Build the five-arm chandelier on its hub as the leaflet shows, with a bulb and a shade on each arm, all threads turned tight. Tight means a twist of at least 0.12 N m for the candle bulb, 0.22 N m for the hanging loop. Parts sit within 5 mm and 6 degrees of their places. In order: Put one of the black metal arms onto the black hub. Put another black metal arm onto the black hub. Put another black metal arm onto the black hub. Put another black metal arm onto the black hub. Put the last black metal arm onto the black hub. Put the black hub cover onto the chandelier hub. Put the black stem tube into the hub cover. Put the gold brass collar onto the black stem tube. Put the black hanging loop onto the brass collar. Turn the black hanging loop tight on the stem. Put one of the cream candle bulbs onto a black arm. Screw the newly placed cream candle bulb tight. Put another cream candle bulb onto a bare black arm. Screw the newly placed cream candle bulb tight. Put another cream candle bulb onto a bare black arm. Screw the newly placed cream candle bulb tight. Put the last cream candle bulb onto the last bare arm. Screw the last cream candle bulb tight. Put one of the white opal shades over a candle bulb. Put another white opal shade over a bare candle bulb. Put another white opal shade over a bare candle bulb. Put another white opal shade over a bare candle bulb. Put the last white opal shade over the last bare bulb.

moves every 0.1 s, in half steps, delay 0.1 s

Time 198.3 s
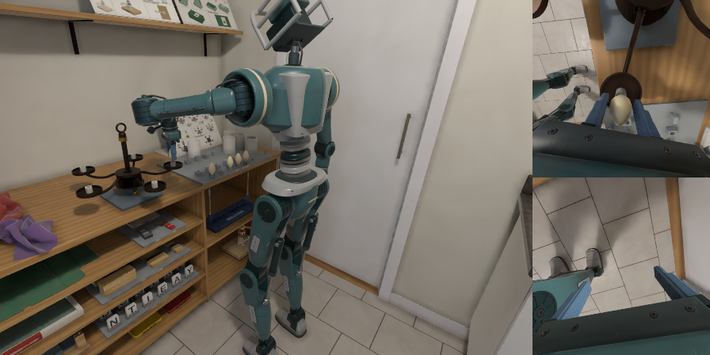C524 R568738589500600500567500574110e576608590 L396618558500600500427500568043e404551485

L500500500498388499500
L500500500498386499500e500500500
L500500500500388500500
L500500500500388500500
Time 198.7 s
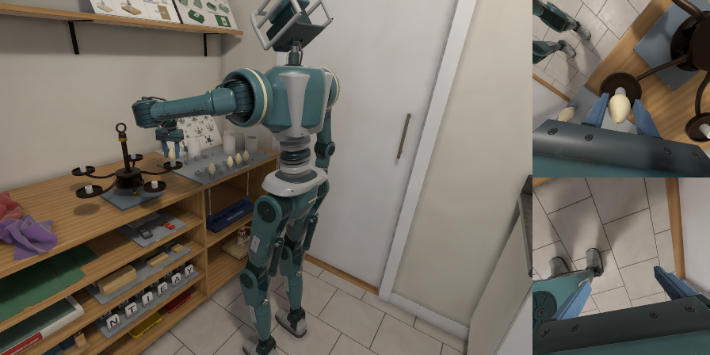C524 R568738589500600500567500574110e576608590 L396618558500600500400500492043e404551485

L500500500500388500500
L500500500498388499500
L500500500498388499500
L500500500498388499500
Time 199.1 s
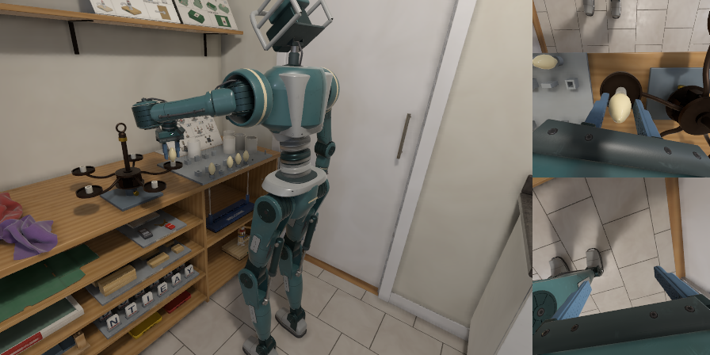C524 R568738589500600500567500574110e576608590 L396618558500600500438500422043e405553484

L500502500500388500500
L500500500500386500500
L501500498498388499500
L500500500498386499500
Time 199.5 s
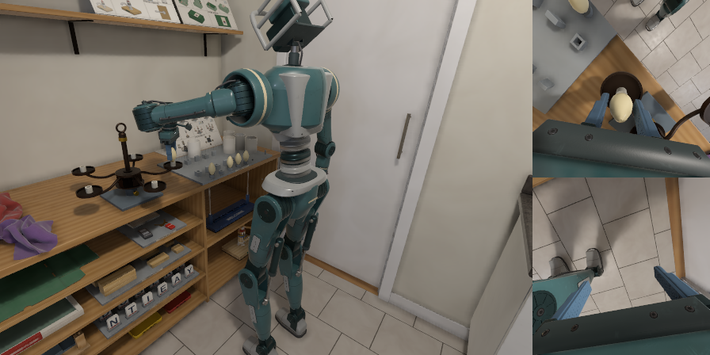C524 R568738589500600500567500574110e576608590 L396618558500600500515500401043e405555484

L500502500498388499500e501502503
L500500500498388499500
L499498502500388500500
L502500501500394500500
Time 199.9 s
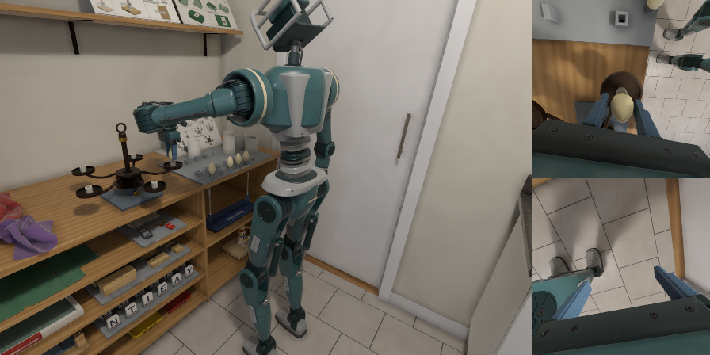C524 R568738589500600500567500574110e576608590 L396618558500600500582500443043e406556484

L502500501498434499500
L500500500498476499500
L500502500500496500500
hold
